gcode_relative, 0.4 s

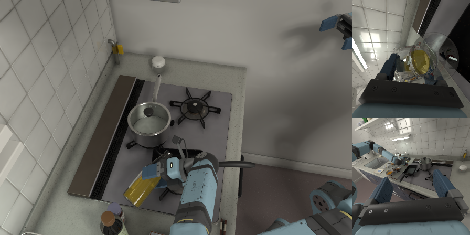R 482 -92 412, 21 97 -7, 98 -22 -4, 94. L 502 578 150, 49 77 -40, -20 -35 -92, 63. Camera 124 743 975, 51 -34 -79, -56 -83 0

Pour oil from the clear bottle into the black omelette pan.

T2 G91 G1 X-5.6 Y-4.1 Z-12.3 A6.7 B4.7 C-3.5 S53.1
